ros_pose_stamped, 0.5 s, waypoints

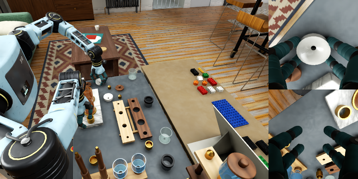R 313 -119 151, 0 0 -100, 50 87 0, 35, tips 19 -26 131, 19 25 131, -19 26 131, -19 -25 131. L 408 306 20, 0 0 -100, 71 -70 0, 42, tips 19 30 130, 19 -29 131, -19 -28 131, -19 28 130. Base. Camera 408 -603 731, 20 72 -67, 97 -25 2
right_pose: {position: {x: 0.3134, y: -0.1190, z: 0.1506}, orientation: {x: 0.257, y: 0.966, z: 0.001, w: 0.002}}
right_gripper: {position: 0.0351}
right_thumb: {thumb_x: 0.0189, thumb_y: -0.0259, thumb_z: 0.1314}
right_index: {index_x: 0.0186, index_y: 0.0255, index_z: 0.1308}
right_middle: {middle_x: -0.0186, middle_y: 0.0259, middle_z: 0.1311}
right_ring: {ring_x: -0.0186, ring_y: -0.0254, ring_z: 0.1309}
left_pose: {position: {x: 0.4083, y: 0.3059, z: 0.0200}, orientation: {x: -0.922, y: -0.387, z: 0.001, w: 0.000}}
left_gripper: {position: 0.0424}
left_thumb: {thumb_x: 0.0187, thumb_y: 0.0295, thumb_z: 0.1304}
left_index: {index_x: 0.0186, index_y: -0.0291, index_z: 0.1309}
left_middle: {middle_x: -0.0186, middle_y: -0.0276, middle_z: 0.1305}
left_ring: {ring_x: -0.0186, ring_y: 0.0283, ring_z: 0.1305}
base: {forward: 0.0000, left: 0.0000, turn_left: 0.000}

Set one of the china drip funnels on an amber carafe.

right_pose: {position: {x: 0.3133, y: -0.1192, z: 0.1505}, orientation: {x: 0.256, y: 0.967, z: -0.002, w: 0.002}}
right_gripper: {position: 0.0347}
right_thumb: {thumb_x: 0.0188, thumb_y: -0.0252, thumb_z: 0.1306}
right_index: {index_x: 0.0186, index_y: 0.0260, index_z: 0.1308}
right_middle: {middle_x: -0.0186, middle_y: 0.0260, middle_z: 0.1307}
right_ring: {ring_x: -0.0186, ring_y: -0.0259, ring_z: 0.1309}
left_pose: {position: {x: 0.3971, y: 0.2821, z: 0.0982}, orientation: {x: -0.922, y: -0.386, z: -0.002, w: -0.001}}
left_gripper: {position: 0.0282}
left_thumb: {thumb_x: 0.0187, thumb_y: 0.0213, thumb_z: 0.1293}
left_index: {index_x: 0.0186, index_y: -0.0144, index_z: 0.1277}
left_middle: {middle_x: -0.0186, middle_y: -0.0149, middle_z: 0.1275}
left_ring: {ring_x: -0.0186, ring_y: 0.0155, ring_z: 0.1274}
